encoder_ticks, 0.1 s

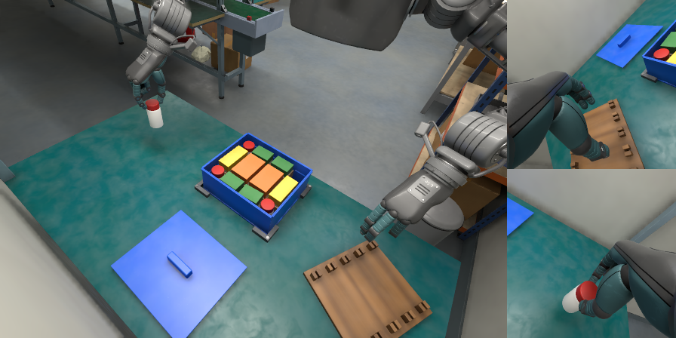R joints 26 70 -34 123 38 -77 64, 500 -352 191, 0 -1 -100, 94 -33 0, 18, tips 15 23 124, 15 68 125, 6 44 63, -10 42 56. L joints 44 69 -52 111 65 -53 14, 535 296 178, 0 1 -100, -90 44 0, 70, tips 15 -4 124, 24 -89 126, 7 -89 126, -10 -40 66. Torso joints 398. Base. Camera 922 167 630, -61 -27 -74, -48 87 8
2343,2846,1661,3453,2483,1168,2781,18,15,23,124,15,68,125,6,44,63,-10,42,56,2543,2834,1457,3315,2790,1440,2203,70,15,-4,124,24,-89,126,7,-89,126,-10,-40,66,398,0,0,2048

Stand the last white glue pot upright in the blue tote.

2362,2788,1634,3489,2465,1139,2747,2,16,35,122,17,58,123,6,44,63,-10,42,56,2544,2834,1457,3315,2790,1441,2203,70,15,-4,124,24,-89,126,7,-89,126,-10,-40,66,398,0,0,2048
